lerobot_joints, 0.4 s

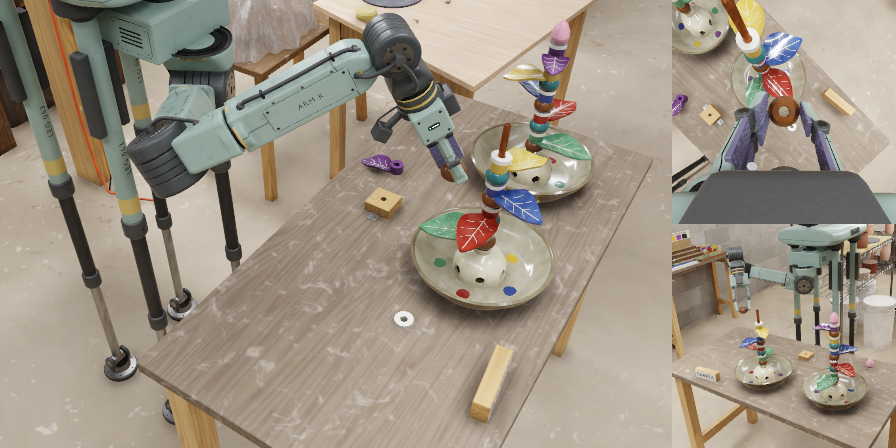R joints 60 102 -62 98 108 -88 0, 755 -3 330, 32 33 -89, 71 -70 0, 40. Torso joints 592. Base. Camera 1083 -851 998, -40 63 -67, 84 55 0
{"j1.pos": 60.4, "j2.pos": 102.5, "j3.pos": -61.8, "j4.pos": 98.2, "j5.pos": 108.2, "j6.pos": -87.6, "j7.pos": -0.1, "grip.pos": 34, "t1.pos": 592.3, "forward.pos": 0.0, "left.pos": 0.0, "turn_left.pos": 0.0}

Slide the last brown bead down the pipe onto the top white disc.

{"j1.pos": 48.2, "j2.pos": 110.4, "j3.pos": -61.7, "j4.pos": 87.7, "j5.pos": 108.9, "j6.pos": -89.7, "j7.pos": 5.3, "grip.pos": 29, "t1.pos": 593.3, "forward.pos": 0.0, "left.pos": 0.0, "turn_left.pos": 0.0}
